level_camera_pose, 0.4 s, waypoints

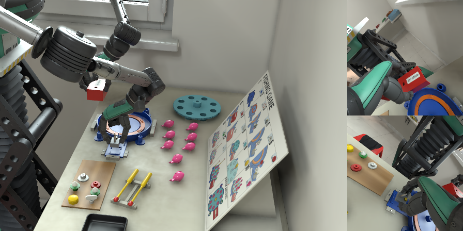R -138 721 1068, 0 100 0, -100 0 9, 22, tips 15 27 124, 24 64 126, 7 64 125, -10 41 58, -21 40 53. L -217 634 1236, 0 100 -1, 100 0 -9, 47, tips 15 -15 124, 24 -77 125, 6 -77 125, -10 -42 56, -22 -42 51. Base. Camera 1549, 3 51 86, 100 -5 0
R466680517500600500400500509022t500500500i500500500m500500500r500500500l500500500 L446659559500600499600500491047t500500500i500500500m500500500r500500500l500500500 B500500500

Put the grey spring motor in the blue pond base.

R466681517501600501400501509007t501511497i499494498m499495498r499501499l500501498 L446659559500600499600500491032t502478496i499511498m500511498r500501501
